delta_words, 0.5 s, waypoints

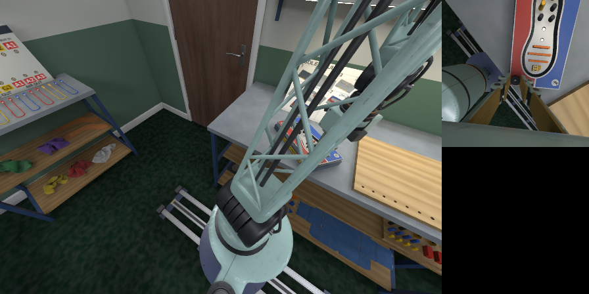R 402 511 359, 0 100 0, 98 0 21, 27. Base. Camera 595, 0 77 63, 100 0 0

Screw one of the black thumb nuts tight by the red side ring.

R right 0 cw 47 close 27 B500500500
